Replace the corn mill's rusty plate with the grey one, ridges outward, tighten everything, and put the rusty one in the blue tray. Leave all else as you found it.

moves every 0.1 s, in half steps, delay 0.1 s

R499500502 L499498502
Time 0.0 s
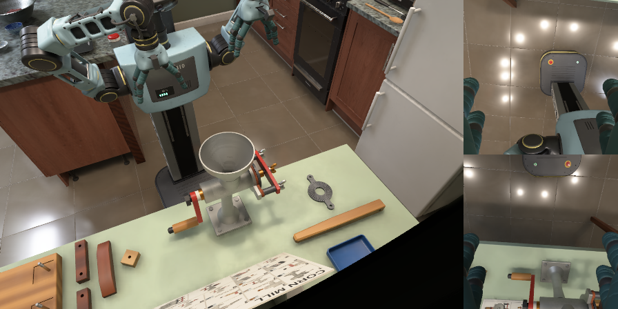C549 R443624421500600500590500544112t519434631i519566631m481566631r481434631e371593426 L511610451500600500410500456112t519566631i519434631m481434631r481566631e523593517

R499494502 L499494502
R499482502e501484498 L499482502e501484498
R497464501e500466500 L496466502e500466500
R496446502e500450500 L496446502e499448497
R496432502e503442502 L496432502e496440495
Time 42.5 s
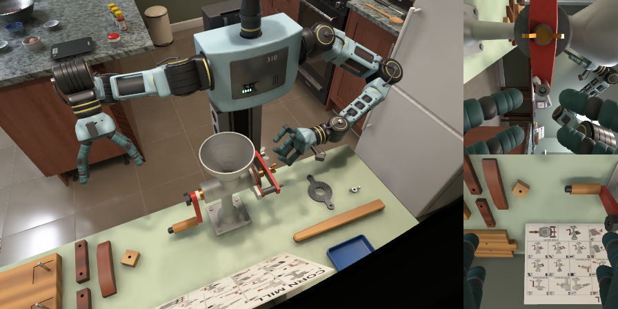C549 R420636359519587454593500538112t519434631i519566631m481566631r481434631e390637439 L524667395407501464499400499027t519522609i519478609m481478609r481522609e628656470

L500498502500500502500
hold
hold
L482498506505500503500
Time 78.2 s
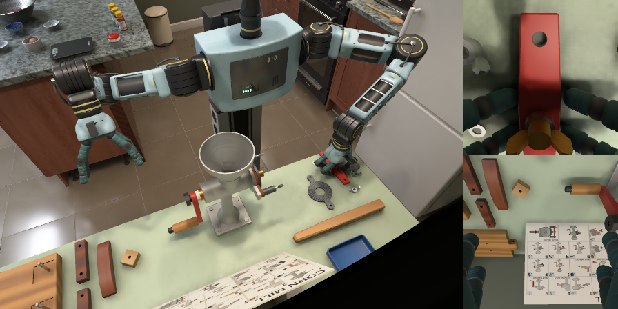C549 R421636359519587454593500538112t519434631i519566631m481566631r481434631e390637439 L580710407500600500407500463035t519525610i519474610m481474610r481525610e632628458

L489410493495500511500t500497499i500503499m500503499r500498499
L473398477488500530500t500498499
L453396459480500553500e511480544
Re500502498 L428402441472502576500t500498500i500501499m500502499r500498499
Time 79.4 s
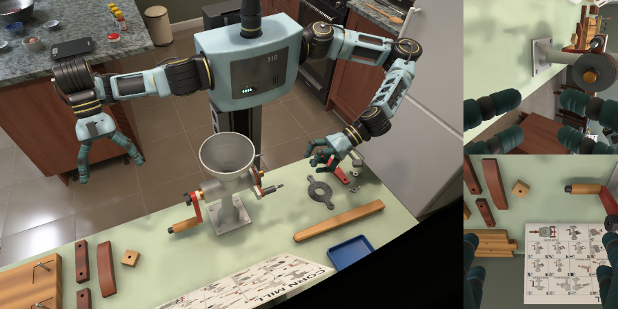C549 R421636359519587454593500538112t519434631i519566631m481566631r481434631e390638439 L549672383419550471453414482029t519522609i519477609m481478609r481523609e632637463

L386486428475494566500e417632436
L397492443483494543500e425594440
L406496455e436558442
L416498466
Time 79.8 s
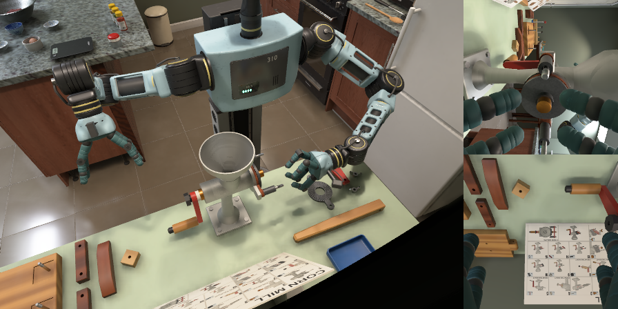C549 R421636359519587454593500538112t519434631i519566631m481566631r481434631e390638439 L529667369406505465495400499029t519522609i519477609m481478609r481523609e621657453

L426500473
L443500479
L460500486t500495500i500505500m500505500r500495500
hold
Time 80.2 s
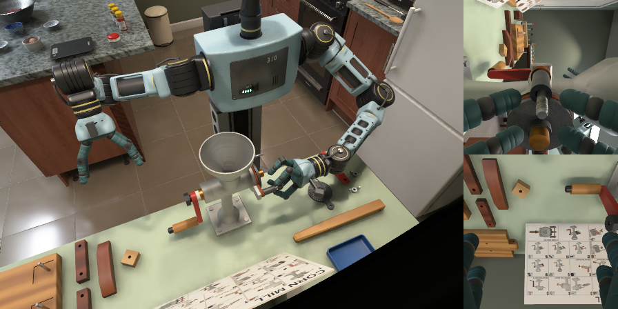C549 R420636359519587454593500538112t519434631i519566631m481566631r481434631e390638438 L517667363407500464500400501029t519522609i519477609m481478609r481523609e614662445

L490500499t500495500m500505500r500495500
Lt500495500i500505500m500505500r500495500
Lt500495500i500505500m500505500r500495500
Lt500501500m500505500r500495500
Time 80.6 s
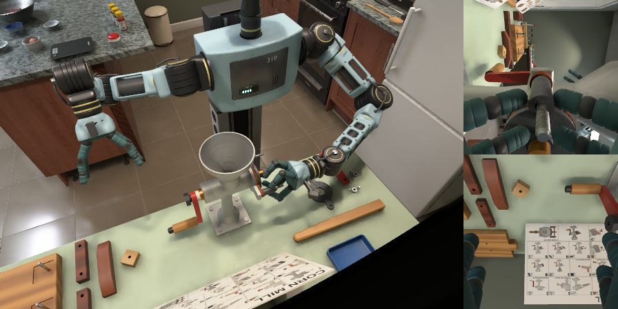C549 R421636359519587454593500538112t519434631i519566631m481566631r481434631e390638438 L514667362407500463500400500019t519517609i519482609m481483609r481518609e612662443

Lt500501500i500499500m500505500r500495500
Li500499500m500505500r500495500
Lm500505500r500495500
Lm500505500r500495500
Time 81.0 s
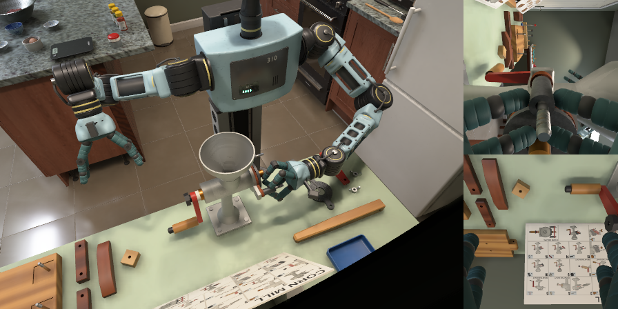C549 R421636359519587454593500538112t519434631i519566631m481566631r481434631e390638438 L514667362407500463500400500016t519517609i519484609m481489609r481512609e612662443

Lm500505500r500495500
Lt500499499i500502499m500501499r500499499
Lt500497498i500504497m500502497r500498497
hold
Lt500497498i500504498m500503498r500497498
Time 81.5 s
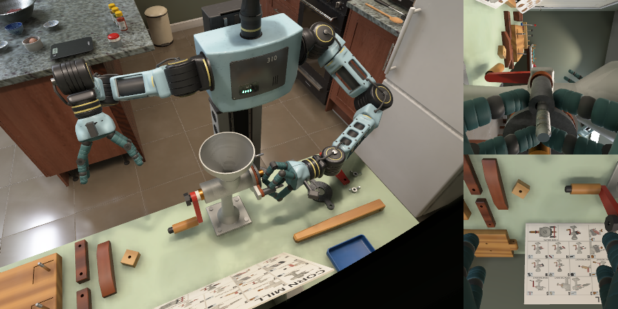C549 R420636359519587454593500538112t519434631i519566631m481566631r481434631e390638438 L514667362407500463500400500015t519516609i519485609m481493609r481507609e612662443

hold
Lt500497499
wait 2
L511500507
L522500510
L545500520
L565500527
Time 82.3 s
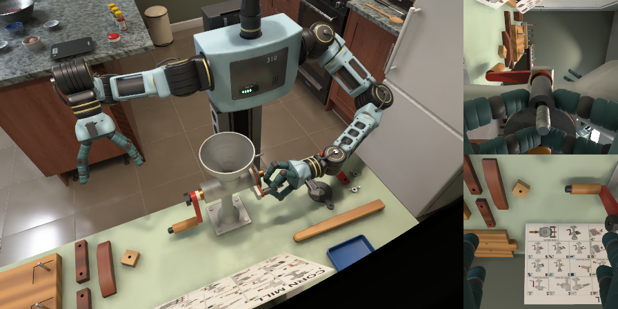C549 R420636359519587454593500538112t519434631i519566631m481566631r481434631e390638438 L515667363407500463500400500014t519515609i519485608m481494608r481507608e613662444

L580500533
L590500535503502495500
L589504531509502480500
L587506522517502459500
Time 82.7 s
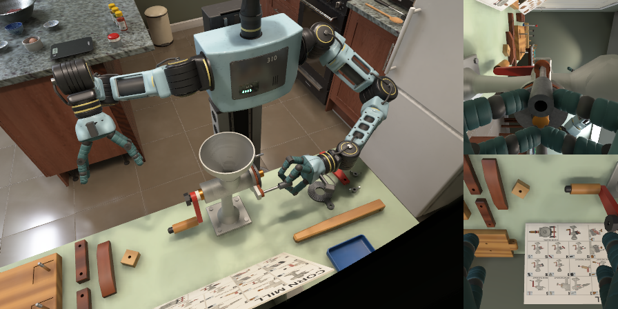C549 R421636359519587454592500538112t519434631i519566631m481566631r481434631e390638438 L527667367407502463498400500014t519515609i519485609m481494608r481507608e618661451

L578514510527502433500
L571522497535502410500
Re500498500 L564534485541500395500e501304430
L559544478544498385500
